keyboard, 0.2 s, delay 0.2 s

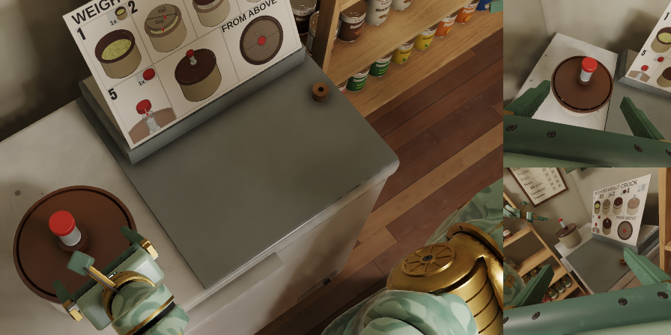R 449 955 693, -97 21 -14, -10 19 98, 110. L -211 961 286, -50 67 55, 74 -1 68, 110. Base. Camera 2133, 1 91 41, 100 -2 0

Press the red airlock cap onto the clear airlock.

esc
